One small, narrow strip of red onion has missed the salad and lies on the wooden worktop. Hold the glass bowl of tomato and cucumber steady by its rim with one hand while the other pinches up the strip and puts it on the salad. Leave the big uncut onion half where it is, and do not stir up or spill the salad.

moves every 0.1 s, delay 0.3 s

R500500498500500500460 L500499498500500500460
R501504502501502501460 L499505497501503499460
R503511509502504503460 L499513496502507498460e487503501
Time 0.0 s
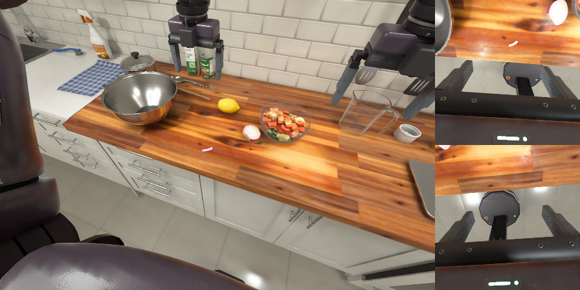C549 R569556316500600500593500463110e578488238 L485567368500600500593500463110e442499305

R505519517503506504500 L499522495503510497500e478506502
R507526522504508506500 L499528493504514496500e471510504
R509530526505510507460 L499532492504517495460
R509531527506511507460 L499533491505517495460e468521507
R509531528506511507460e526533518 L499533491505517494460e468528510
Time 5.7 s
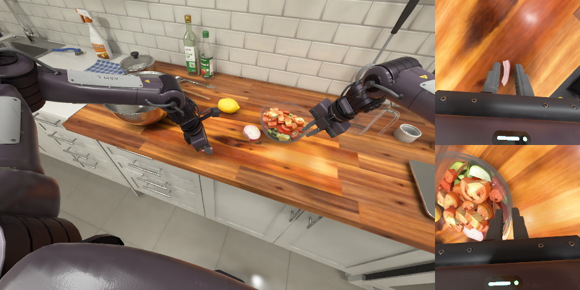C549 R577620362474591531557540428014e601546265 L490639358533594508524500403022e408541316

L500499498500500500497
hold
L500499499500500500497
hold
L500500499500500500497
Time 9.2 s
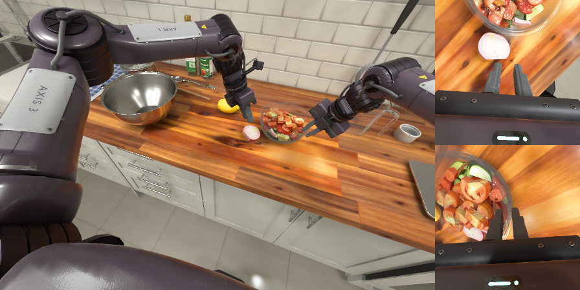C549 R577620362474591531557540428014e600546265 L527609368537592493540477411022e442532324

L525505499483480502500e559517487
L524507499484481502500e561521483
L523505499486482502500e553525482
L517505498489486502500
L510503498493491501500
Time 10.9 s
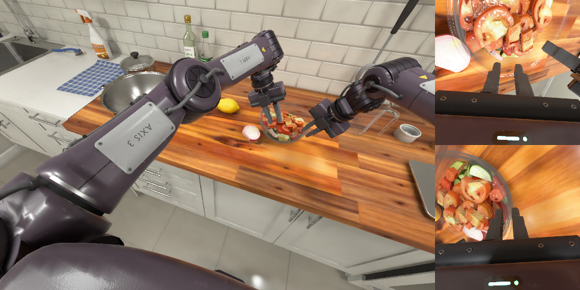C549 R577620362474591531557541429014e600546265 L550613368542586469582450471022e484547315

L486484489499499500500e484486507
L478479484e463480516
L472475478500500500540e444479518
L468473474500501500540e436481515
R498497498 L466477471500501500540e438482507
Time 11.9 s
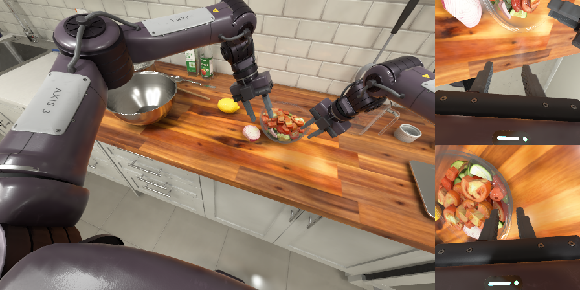C549 R577619361474591531557540429028e601545264 L532597355542586470582450471053e445533324

R492465469500500500540
R489464467500500500537 L499499498
R489467469
R491475476
R494483484
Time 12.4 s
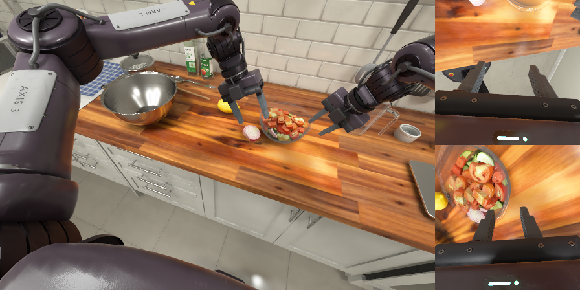C549 R577603352475591532557541429048e608538256 L525593349542586469582450472070e435531323

R496491492
hold
hold
hold
R499499498
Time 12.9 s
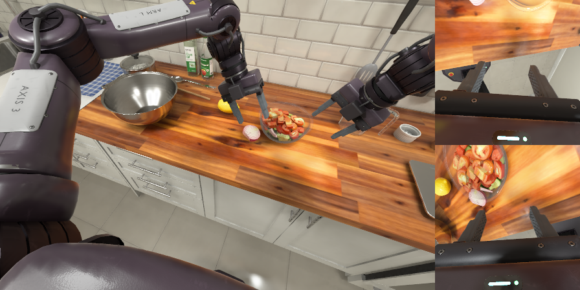C549 R573591341475591532557541429070e612535248 L525593350542585469582450472070e436531323

hold
hold
R500499499
hold
hold
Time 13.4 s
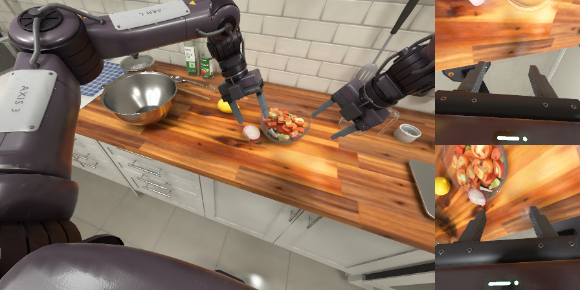C549 R573591341474591531557541429070e612535248 L525593349542585469582450472070e435531323

hold
R498499499 L500500499
L501500500
hold
hold
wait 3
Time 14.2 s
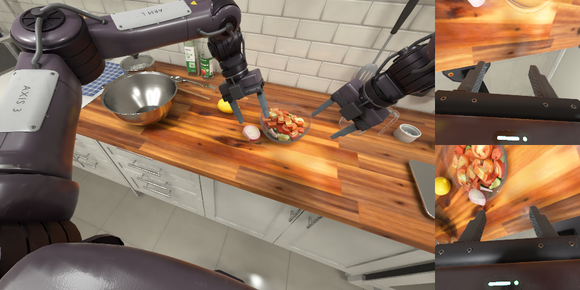C549 R573591341474591531557540429070e612535248 L525593350542585469582450472070e436531323

hold
hold
hold
hold
hold
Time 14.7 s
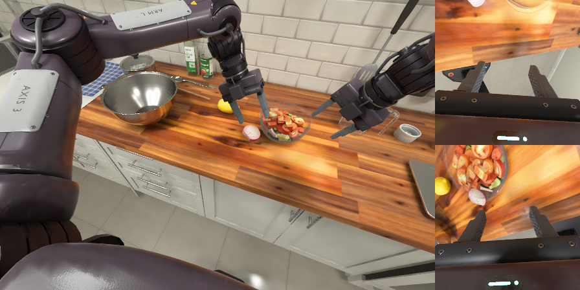C549 R573591341474591531557540429070e612535248 L525593350542585469582450472070e436531323

hold
hold
hold
hold
hold
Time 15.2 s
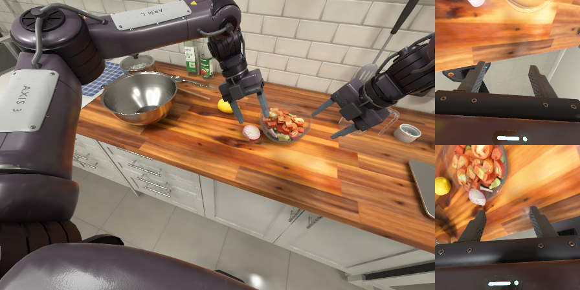C549 R573591341474591531557540429070e612535248 L525593350542585469582450472070e436531323

done
